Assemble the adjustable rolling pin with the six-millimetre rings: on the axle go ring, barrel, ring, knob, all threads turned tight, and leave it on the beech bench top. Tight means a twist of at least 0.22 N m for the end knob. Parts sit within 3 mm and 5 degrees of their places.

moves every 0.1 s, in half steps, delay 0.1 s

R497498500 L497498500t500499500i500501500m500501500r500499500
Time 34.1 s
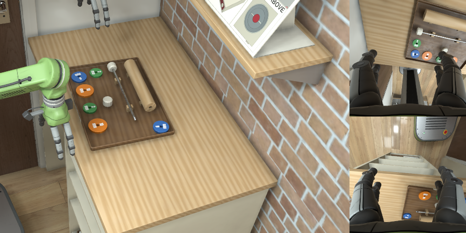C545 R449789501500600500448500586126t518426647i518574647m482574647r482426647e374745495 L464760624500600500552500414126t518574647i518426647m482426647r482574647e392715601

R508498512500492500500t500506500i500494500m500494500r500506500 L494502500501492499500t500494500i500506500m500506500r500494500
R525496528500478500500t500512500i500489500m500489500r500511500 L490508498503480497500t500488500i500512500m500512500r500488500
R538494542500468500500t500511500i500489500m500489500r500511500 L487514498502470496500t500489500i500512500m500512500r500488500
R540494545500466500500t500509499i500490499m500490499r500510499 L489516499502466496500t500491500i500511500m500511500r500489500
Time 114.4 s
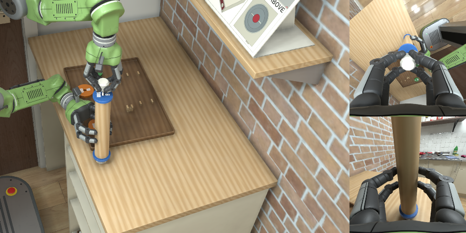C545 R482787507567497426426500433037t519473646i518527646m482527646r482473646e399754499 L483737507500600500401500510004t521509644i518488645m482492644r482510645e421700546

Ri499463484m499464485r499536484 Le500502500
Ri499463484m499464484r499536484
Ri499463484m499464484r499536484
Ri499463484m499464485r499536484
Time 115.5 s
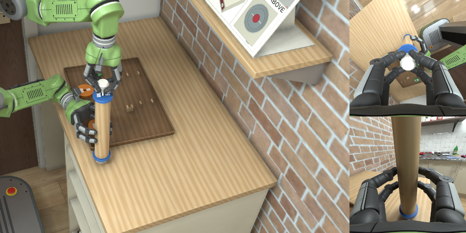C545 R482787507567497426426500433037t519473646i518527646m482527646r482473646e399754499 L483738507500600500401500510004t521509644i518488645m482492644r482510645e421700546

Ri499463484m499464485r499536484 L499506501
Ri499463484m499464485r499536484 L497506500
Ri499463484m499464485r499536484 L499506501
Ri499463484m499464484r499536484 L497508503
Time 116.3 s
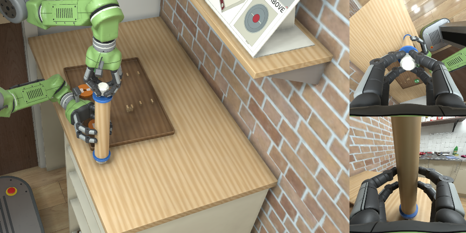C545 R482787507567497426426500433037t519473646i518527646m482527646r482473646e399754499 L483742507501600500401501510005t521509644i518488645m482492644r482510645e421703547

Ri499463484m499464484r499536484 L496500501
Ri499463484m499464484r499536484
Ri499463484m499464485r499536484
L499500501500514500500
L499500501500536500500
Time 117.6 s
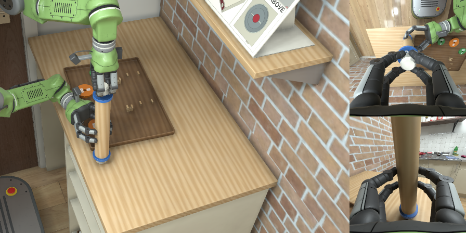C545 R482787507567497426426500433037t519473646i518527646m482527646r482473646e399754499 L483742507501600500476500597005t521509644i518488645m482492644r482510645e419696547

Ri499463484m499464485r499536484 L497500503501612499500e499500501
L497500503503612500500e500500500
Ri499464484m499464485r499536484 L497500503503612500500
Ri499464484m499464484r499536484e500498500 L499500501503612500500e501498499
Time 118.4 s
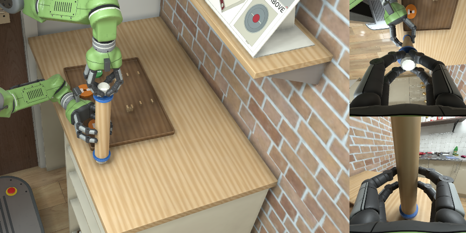C545 R482787507567497426426500433037t519473646i518527646m482527646r482473646e399754499 L483742507501600499598499519005t521509644i518488645m482492644r482510645e419696548

L500500503501612499500e500500500
L500498503501612499500e500500500
L499498501501612499500e500500500
L499498501501612499500t497486493i500524488m500520489r500477488e497502500
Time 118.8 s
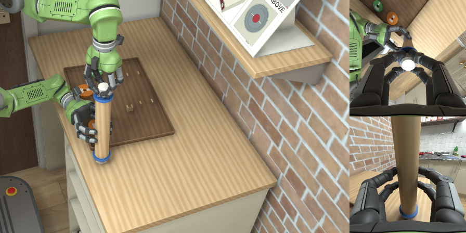C545 R482787507567497426426500433037t519473646i518527646m482527646r482473646e399754499 L483742507500600500582499443005t521509644i518488645m482492644r482510645e419696548

L499498501501612499500e497502500
L499498501501612499500e499500501
L499498501501612499500e499502501
L499498501501612499500e499500501
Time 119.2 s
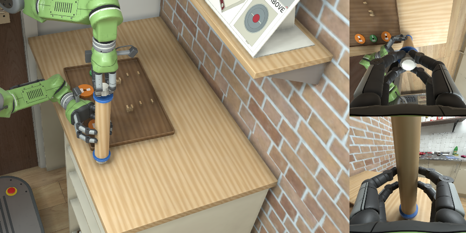C545 R482787507567497426426500433037t519473646i518527646m482527646r482473646e399754499 L483742507500600500515500401005t521509645i518488645m482492644r482510645e419696548

Ri499463484m499464485r499536484 L499498501501612499500i500523488r500478488e499498501
Ri499463484m499464485r499536484 L499498501500612500500
L499498501500588500500m500519490r500479489e499498501
L499498501499544499500
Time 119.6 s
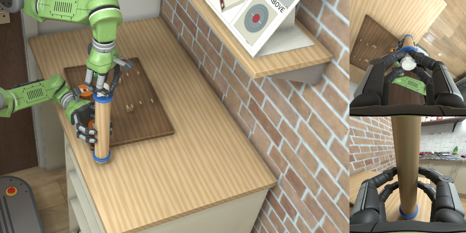C545 R482787507567497426426500433037t519473646i518527646m482527646r482473646e399754499 L483742507500600501439501421005t521509645i518488645m482492644r482510645e419695548

Ri499464484m499464485r499536484
hold
L499498501500500500500
Ri499463484m499464485r499536484
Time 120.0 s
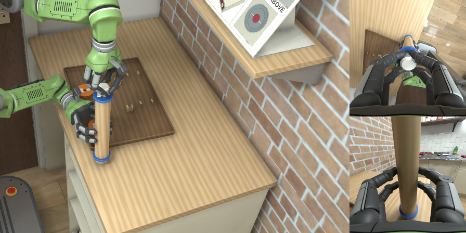C545 R482787507567497426426500433037t519473646i518527646m482527646r482473646e399755499 L483742507501600500425501434005t521509645i518488645m482492644r482510645e419695548

hold
Lt498487493i500522489
L497498500500498500500t498491495i500517492m500514493r500484492
L497498500500496500500t498501499i500505498m500501499r500497498
L499498501499494499500t498510502i500493501m500489502r500508501
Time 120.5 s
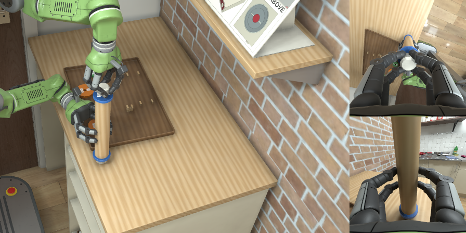C545 R482787507567497426426500433037t519473646i518527646m482527646r482473646e399755499 L483742507501600500425501434005t521509645i518488645m482492644r482511645e419695548

L497500503499492499500t498511502i500490502m500487503r500510502
L497500503500484500500t498511502i500489502m500486502r500511502
L497500500500474500500t498507501i500494501m500493501
L497498500500444500500t499502500i500498500m500498500r500502500
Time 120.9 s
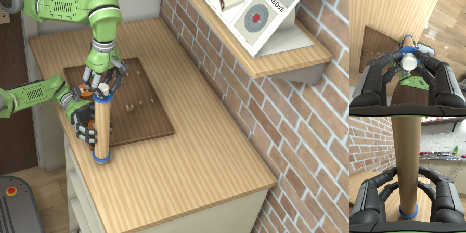C545 R482787507567497426426500433037t519474646i518527646m482527646r482473646e399755499 L483742507501600500431501427027t519522647i518479647m482479647r482521647e419696548

Ri499463484m499464485r499536484 L497500500500408500500t500499500i500501500m500501500
Ri499463484m499464485r499536484 L499500501500386500500
L499500501499382499500t500498500r500499500
L497498503499382499500t500499500
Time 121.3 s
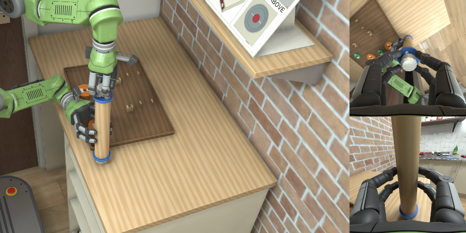C545 R482787507567497426426500433037t519474646i518527646m482527646r482473646e398755499 L483742507501600501491501400027t518522647i518479647m482479647r482522646e420699547

L496500501497382500500e501508499
L497500500499380501500
L499500501500380500500e503500497
L499500501500382500500e501500499
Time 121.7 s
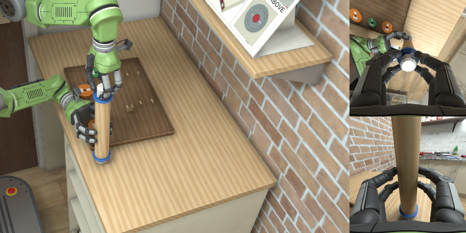C545 R482787507567497426426500433037t519474646i518527646m482527646r482473646e399754499 L483742507501600500570500428026t518521647i518479647m482479647r482521646e421702547

Ri499463484m499464485r499536484 L497498500499382499500e500498500
Ri499463484m499464485r499536484 L497498503499380499500e501498499
Ri499463484m499464485r499536484 L497498503500380500500e501498499
Ri499463484m499464485r499536484 L499500501499382501500e503500497
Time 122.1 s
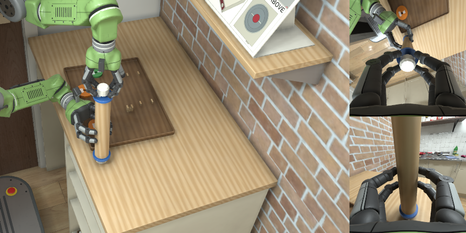C545 R482787507567497426426500433037t519474646i518527646m482527646r482473646e399754499 L483742507501600500600499506026t518521647i518479647m482479647r482521646e420702547

Ri499463484m499464485r499536484 L497500500497382500500e501500499
Ri499463484m499464485r499536484 L497498500499380499500e500498500
Ri499463484m499464485r499536484 L499498501500380500500e501500499
Ri499463484m499464485r499536484 L497500503500382500500e503502497
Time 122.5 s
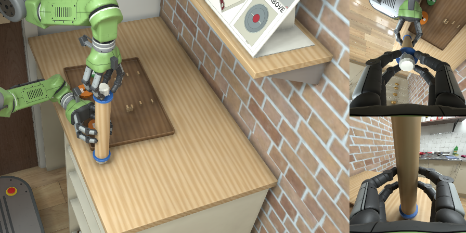C545 R482787507567497426426500433037t519474646i518527646m482527646r482473646e399754499 L483742507501600500560499580026t518521647i518479647m482479647r482521646e420702547

Ri499463484m499464485r499536484 L499498501497382500500e501500499
Ri499463484m499464485r499536484 L497498500497382500500e500498500
Ri499463484m499464485r499536484 L499500501500380500500e500498500
Ri499463484m499464485r499536484 L497500503500380500500e501500499
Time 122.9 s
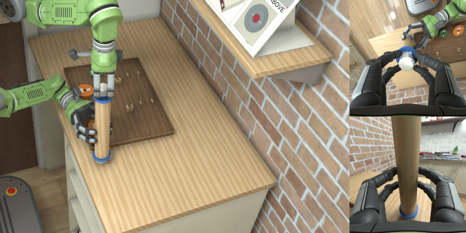C545 R482787507567497426426500433037t519474646i518527646m482527646r482473646e399754499 L483742507501600500479500598026t518521647i518479647m482479647r482521646e421702547

Ri499463484m499464485r499536484 L497498500499380499500e500502500
Ri499463484m499464485r499536484 L497498500499380499500e500500500
Ri499463484m499464485r499536484 L499500501497382500500e501500499
Ri499463484m499464485r499536484 L499500501497382500500
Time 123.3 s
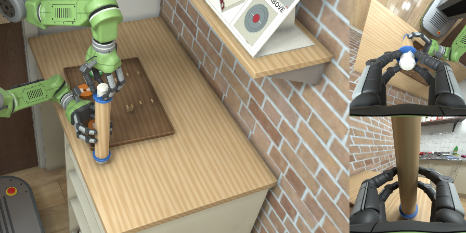C545 R482787507567497426426500433037t519474646i518527646m482527646r482473646e399754499 L483742507501600500412501547026t518521647i518479647m482479647r482521646e421702547

Ri499463484m499464485r499536484 L497500503500384500500
Ri499463484m499464485r499536484 L499498501500418500500
Ri499463484m499464485r499536484
Ri499463484m499464485r499536484
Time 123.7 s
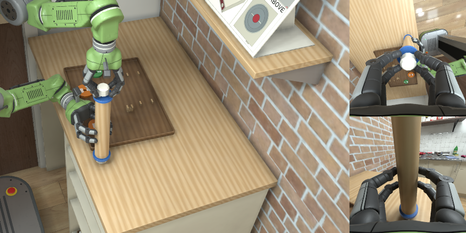C545 R482787507567497426426500433037t519474646i518527646m482527646r482473646e399754499 L483742507501600500402501482026t518521647i518479647m482479647r482521646e421705546

Ri499463484m499464485r499536484 L496498501500500500500
Ri499463484m499464485r499536484
Ri499463484m499464485r499536484 Lt500498500i500502500m500502500r500499500
Ri499463484m499464485r499536484 L499500501500502500500t500495500i500506500m500505500r500493500
Ri499463484m499464485r499536484 L499500501500504500500t500495500m500505500r500495500
Ri499463484m499464485r499536484 L499500501500504500500t500495500i500506500m500505500r500495500
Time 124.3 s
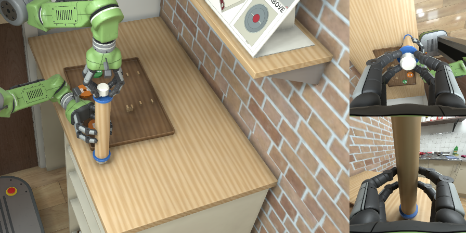C545 R482787507567497426426500433037t519474646i518527646m482527646r482473646e399754499 L483742507501600500402501481022t518519647i518481647m482481647r482520647e421705546

Ri499463484m499464485r499536484 L497498503500504500500t501500500i500501500m500505500r500495500
L497498503500506500500t500497499i500504498m500503499r500497499
Ri499464484m499464485r499536484 L499500501500510500500t500490496i500515494m500512495r500488495
Ri499464484m499464485r499536484 L499500501500520500500t500486495i500519492m500516493r500484493
